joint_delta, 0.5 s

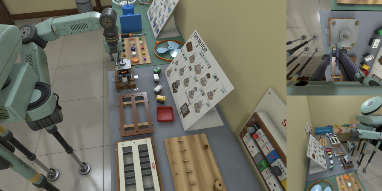R joints -107 110 72 111 64 98 -100, 515 305 149, 0 0 -100, 100 1 0, 7. Torso joints 554. Base. Camera 571 -477 770, 6 66 -75, 99 -14 -4

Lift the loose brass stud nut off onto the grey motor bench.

R667456516395566541923498 B500500500
